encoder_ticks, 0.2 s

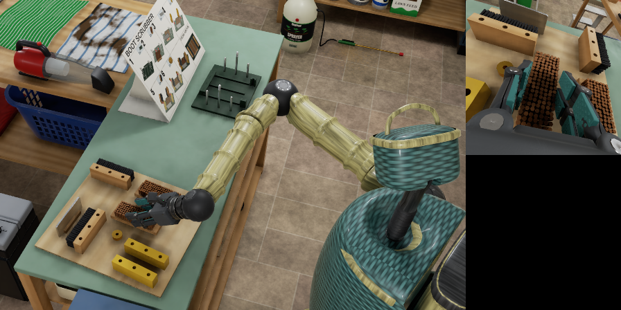R joints 94 10 89 115 40 86 90, 678 254 65, 77 25 -59, 31 -95 0, 45. Torso joints 491. Camera -99 867 1417, 40 -53 -75, -76 -65 5
3122,2163,3060,3355,2504,3026,3068,45,491

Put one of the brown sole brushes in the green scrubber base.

3140,2164,3077,3354,2529,3032,3059,35,491
